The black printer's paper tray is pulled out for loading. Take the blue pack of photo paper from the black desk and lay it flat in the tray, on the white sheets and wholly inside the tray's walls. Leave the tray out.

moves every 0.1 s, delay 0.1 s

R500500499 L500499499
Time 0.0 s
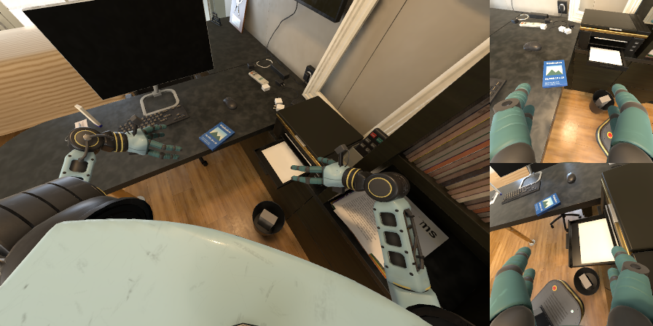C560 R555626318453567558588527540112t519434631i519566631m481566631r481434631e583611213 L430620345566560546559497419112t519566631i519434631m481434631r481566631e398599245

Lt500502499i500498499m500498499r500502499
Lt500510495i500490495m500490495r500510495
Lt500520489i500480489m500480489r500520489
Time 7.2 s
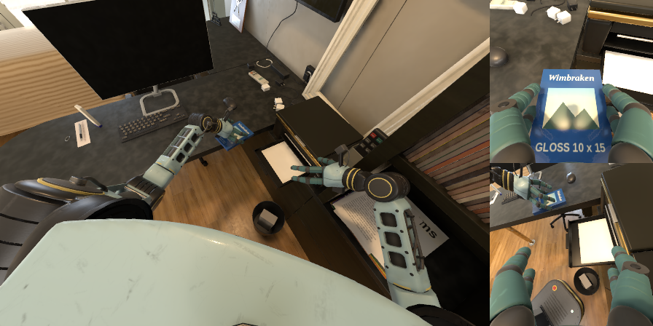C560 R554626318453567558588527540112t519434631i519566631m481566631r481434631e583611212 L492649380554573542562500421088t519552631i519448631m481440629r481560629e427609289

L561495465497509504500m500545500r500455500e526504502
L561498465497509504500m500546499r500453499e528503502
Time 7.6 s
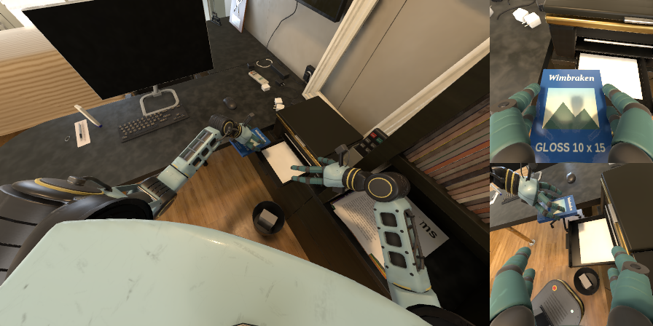C560 R554626318453567558588527540112t519434631i519566631m481566631r481434631e583611213 L514648368554577534553500415088t519552631i519448631m481440630r481560629e437611289

L556509470497508503500m500550498r500450498e534500503
L553515474498507503500m500551497r500449497
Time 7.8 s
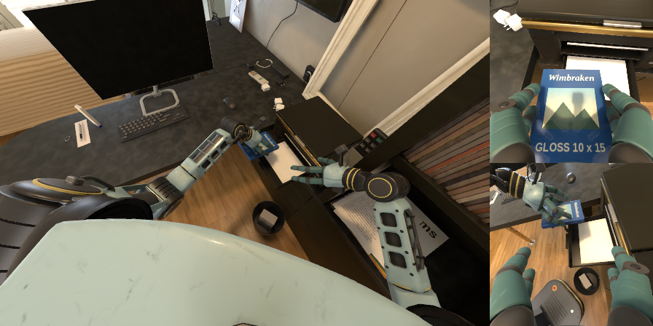C560 R554626318453567558588527540112t519434631i519566631m481566631r481434631e583611213 L521649364554578531550500413088t519552631i519448631m481440630r481560629e440611289

L549519477499506502500e529495507
L542521482499504502500e523493509
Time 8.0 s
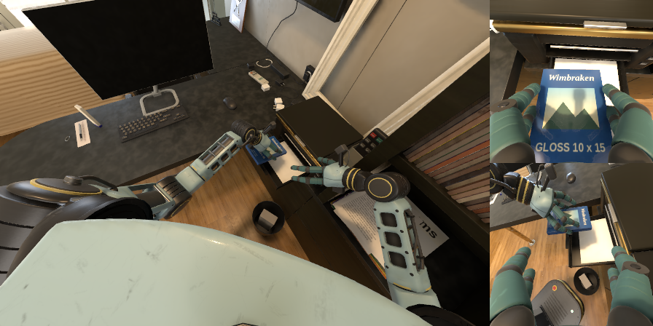C560 R554626318453567558588527540112t519434631i519566631m481566631r481434631e583611213 L529652360554580528547500411088t519552631i519448631m481440630r481560629e445611289

L532520486499503501500e517493510
L521515491e511494511
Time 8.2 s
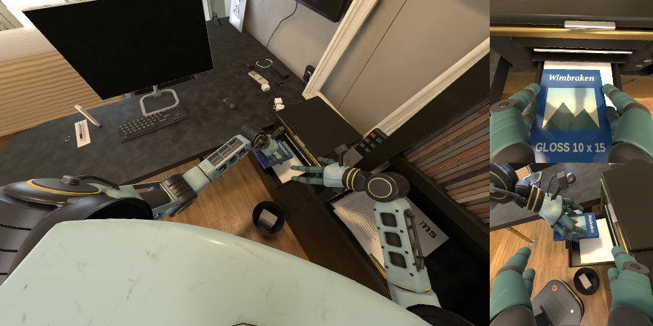C560 R554626318453567558588527540112t519434631i519566631m481566631r481434631e583611213 L537656357553580526544500410088t519552631i519448631m481440630r481560629e449610290

L512509495e505495509
L505505497500501500500e501496508
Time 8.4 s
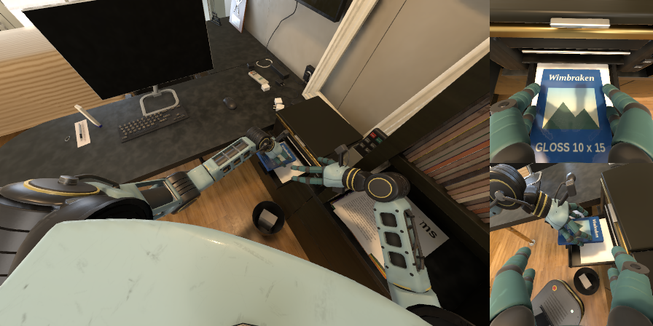C560 R554626318453567558588527540112t519434631i519566631m481566631r481434631e583611212 L540658355553581526544500410088t519552631i519448631m481440630r481560629e452609292

hold
hold
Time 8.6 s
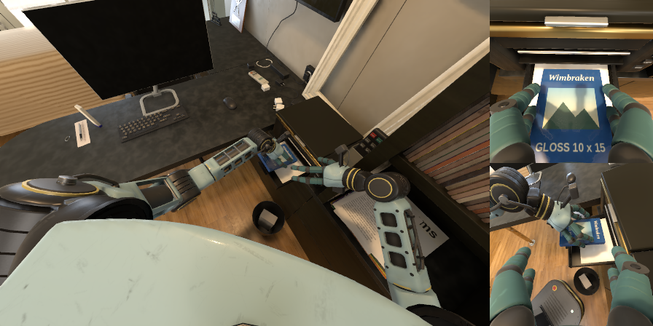C560 R554626318453567558588527540112t519434631i519566631m481566631r481434631e583611212 L541659355553581525543500410088t519552631i519448631m481440630r481560629e452608293

hold
hold
L500505500499500501500
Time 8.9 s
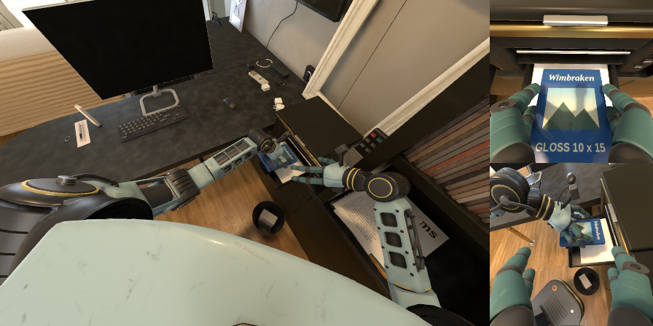C560 R554626318453567558588527540112t519434631i519566631m481566631r481434631e583611212 L541659355554581525543500410088t519552631i519448631m481440630r481560629e452608293

L502512501499500503500
L506521501498500504500
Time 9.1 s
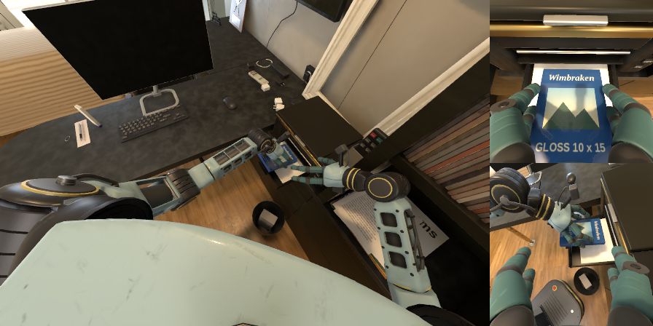C560 R554626318453567558588527540112t519434631i519566631m481566631r481434631e583611213 L541660355553581525543500410088t519552631i519448631m481440630r481560629e452608293

L509525503498500505500e521487513
L513523505e526484515
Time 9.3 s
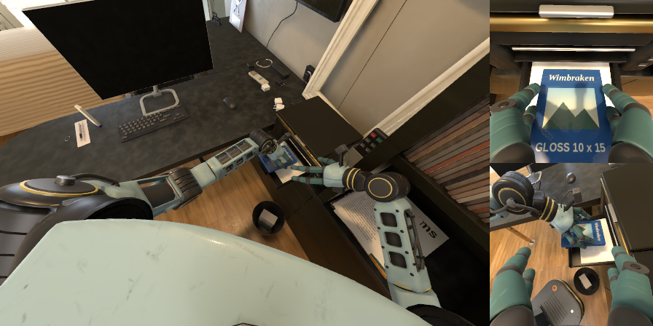C560 R554626318453567558588527540112t519434631i519566631m481566631r481434631e583611213 L542663355552582524543500410088t519552631i519448631m481440630r481560629e454607294

L517517509e530481514
L519511510501500498500
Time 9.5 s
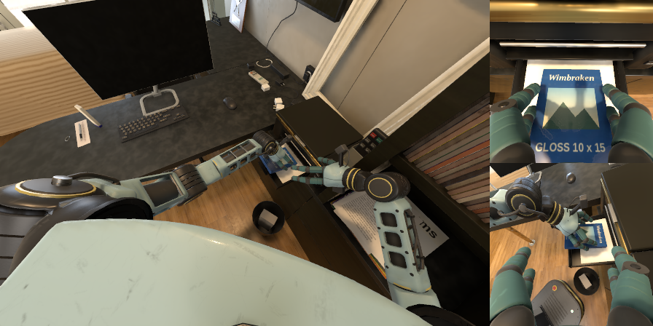C560 R554626318453567558588527540112t519434631i519566631m481566631r481434631e583611212 L545668356549584523543500410088t519552631i519448631m481440630r481560629e460604297

L519508509503500494500
L515508506505500490500
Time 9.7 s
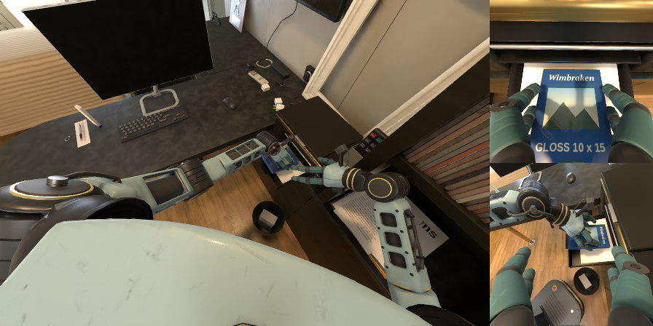C560 R554626318453567558588527540112t519434631i519566631m481566631r481434631e583611212 L547670358550584523543500410088t519552631i519448631m481440630r481560629e463602298

L510508504507500487500
L506509502507500486500
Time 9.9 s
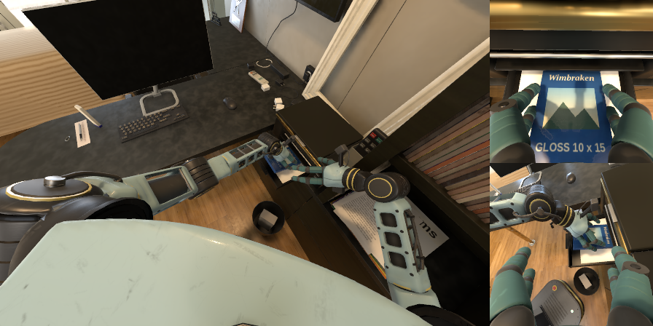C560 R554626318453567558588527540112t519434631i519566631m481566631r481434631e582611212 L550671359553581525543500410088t519552631i519448631m481440630r481560629e466601298

L502510501507499486500
L500509501506499489500
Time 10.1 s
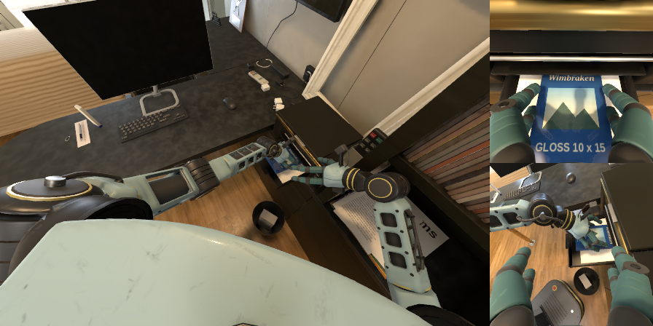C560 R554626318453567558588527540112t519434631i519566631m481566631r481434631e582611212 L552673359560575527542500409088t519552631i519448631m481440630r481560629e466601297

L499507500504499492500t500508500i500493500m500545502r500455502
L498504500t500518497i500481497m500531507r500469507
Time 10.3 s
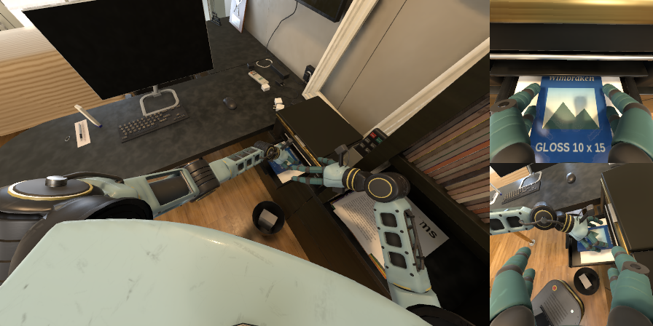C560 R554626318453567558588527540112t519434631i519566631m481566631r481434631e583611212 L553674360565570530543499410088t519552631i519448631m481440630r481560629e467602296

L499502499t500524492i500476492m500521506r500479506
Lt500517493i500481493m500517505r500482505
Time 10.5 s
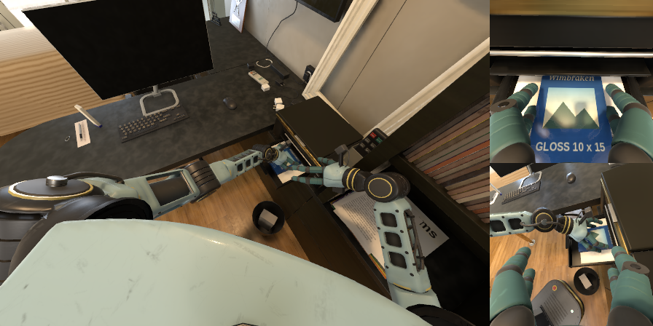C560 R554626318453567558588527540112t519434631i519566631m481566631r481434631e583611212 L553675360567567532543500410104t519560631i519441631m481440631r481561631e467602296

Lm500514504r500485504
L499502499500500500500m500511504r500488504
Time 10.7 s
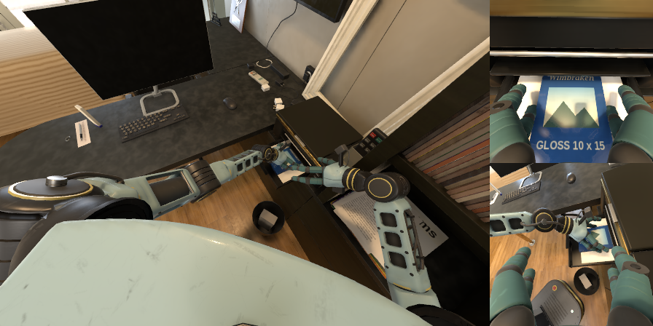C560 R554626318453567558588527540112t519434631i519566631m481566631r481434631e583611213 L553675361567567532543500410112t519575625i519427626m481439632r481562631e467602297

R499500500 Lm500508503r500492503
Lm500505501r500494502
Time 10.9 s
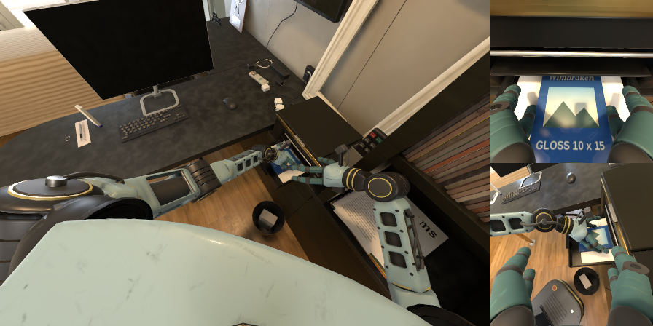C560 R554626318453567558588527540112t519434631i519566631m481566631r481434631e583611213 L553675361567567532543500410112t519577624i519422624m481438632r481563632e468602297

Lm500502500r500497501
Lm500499499r500500499
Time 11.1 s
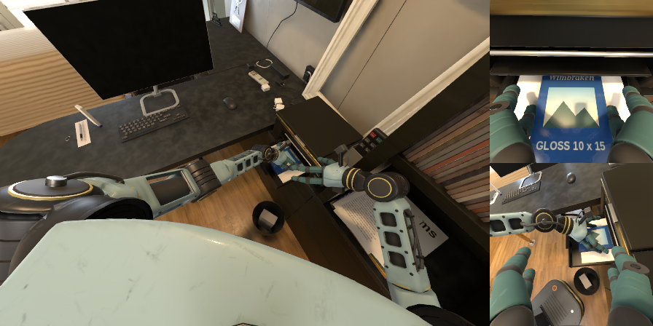C560 R554626318453567558588527540112t519434631i519566631m481566631r481434631e583611213 L553675361567567532543500410112t519577624i519422624m481437632r481563631e468602297

Lm500496498r500503499
Lm500494497r500505498
